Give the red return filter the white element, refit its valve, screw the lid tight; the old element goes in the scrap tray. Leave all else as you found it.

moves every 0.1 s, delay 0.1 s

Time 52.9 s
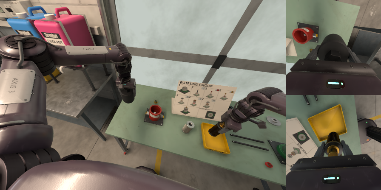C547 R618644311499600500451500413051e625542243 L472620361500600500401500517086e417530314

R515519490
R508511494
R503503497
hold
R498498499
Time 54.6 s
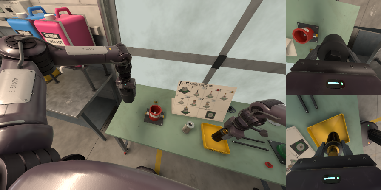C547 R626654307500600500451500413051e626547241 L472620361500600500401500517086e417530314

R498514499e497511508
R499517499e498514508
R500518499
R499514499
R498509499
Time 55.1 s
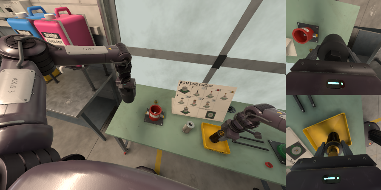C547 R626663307500600500451500413051e625552243 L472620361500600500401500517086e417530314

R498504499
R499501498
hold
hold
hold
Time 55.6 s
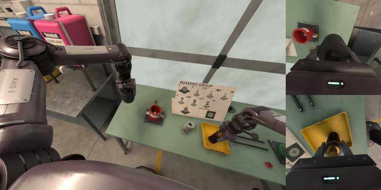C547 R626666307500600500451500413051e625553245 L472620361500600500401500517086e417530314

R499498499
hold
hold
hold
R499499499500500500520
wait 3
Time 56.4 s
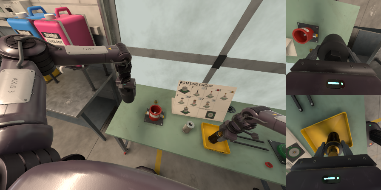C547 R626666307500600500451500413051e625553245 L472620361500600500401500517086e417530314

hold
hold
R499497499500500500508
R499492498
R499484498
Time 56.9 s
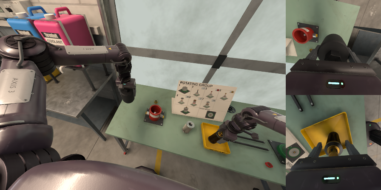C547 R626665307499600500451500413079e625553245 L472620361500600500401500517086e417530314

R499472499500500499500
R496463500
R490461502
R482467505
R472478510
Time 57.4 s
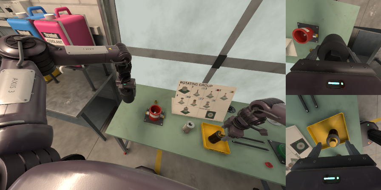C547 R624650308500600500451500413079e626548240 L472620361500600500401500517086e417530314

R462490514e493494522
R454498518e489496531
R450502519
R449504518
R452503517
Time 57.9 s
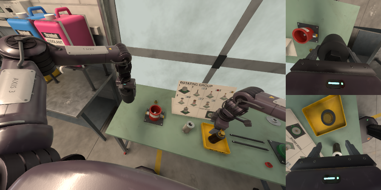C547 R604645316500600500451500413079e623546250 L472620361500600500401500517086e417530314

R457503515
R465502512
R477501508e487500519
R487500504
R495500501
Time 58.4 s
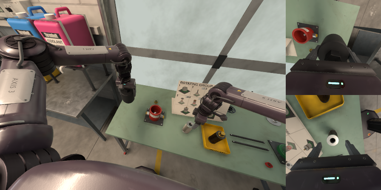C547 R583647324501600500451500413079e615548264 L472620361500600500401500517086e418530314

hold
hold
hold
hold
hold
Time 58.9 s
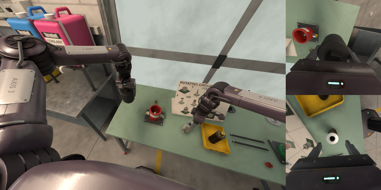C547 R582647324500600500451500413079e614548265 L472620361500600500401500517086e417530314

R501499499
hold
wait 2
R500502499
R500507500
R501513500
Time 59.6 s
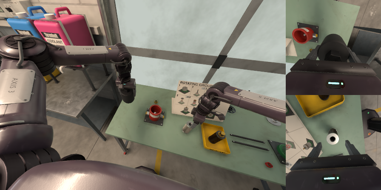C547 R582648325500600500451500413079e614548265 L472620361500600500401500517086e417530314

R501518500
R501524500
R501528501
R500525500
R500520499501500500467
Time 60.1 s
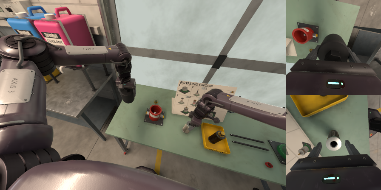C547 R583661326500600500451500413079e612554267 L472620361500600500401500517086e417530314

R500514498
R500509498
hold
hold
hold
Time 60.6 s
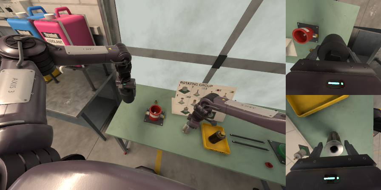C547 R583667325500600500451500413066e611558268 L472620361500600500401500517086e417530314

hold
hold
hold
R499495499
R499489499
R498479500e500488501
